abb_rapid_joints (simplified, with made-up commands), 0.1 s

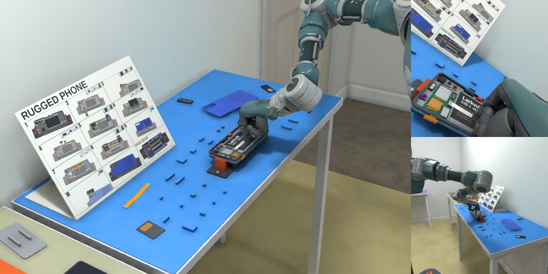R joints 70 60 -110 131 10 -93 120, 441 -229 51, 21 -12 -97, 81 -53 24, 0, tips 21 44 80, 17 46 124, 6 43 74, -10 40 66, -22 39 60. Torso joints 702. Base. Camera 456 1052 799, 7 -86 -50, -100 -6 -3
MoveAbsJ [70.3,60.0,-110.0,130.7,10.1,-92.5,119.7], v10, fine, tool0;
g_MoveTo 0.0;
Set_thumb [20.8,43.8,80.4];
Set_index [17.5,46.1,123.8];
Set_middle [6.1,43.3,74.2];
Set_ring [-9.9,39.9,66.1];
Set_little [-22.1,38.8,59.6];
Set_torso [701.9];
Set_base [0.0,0.0,0.0];

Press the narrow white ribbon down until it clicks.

MoveAbsJ [71.2,60.6,-108.9,131.7,12.5,-93.0,118.0], v50, fine, tool0;
Set_thumb [20.7,44.4,80.5];
Set_index [16.6,49.5,124.7];
Set_middle [6.0,43.3,74.1];
Set_ring [-9.8,40.0,66.5];
Set_little [-22.2,38.7,59.4];
Set_torso [701.0];
